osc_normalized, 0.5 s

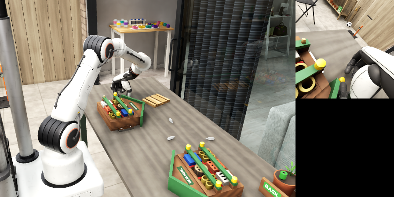R 492 497 15, 0 0 -100, -41 91 0, 15, tips 24 41 155, 24 92 156, 9 62 105, -14 57 93, -31 55 84. Base. Camera -35 -834 720, 42 79 -44, 89 -45 4

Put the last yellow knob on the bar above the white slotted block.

[0.003, -0.001, -0.086, 0.000, 0.000, 0.000, 0.80, 0.000, 0.012, 0.000, 0.000, 0.000, 0.000, 0.000, 0.000, 0.000, 0.000, 0.000, 0.000, 0.000, 0.000, 0.000, 0.000, 0.000, 0.000]
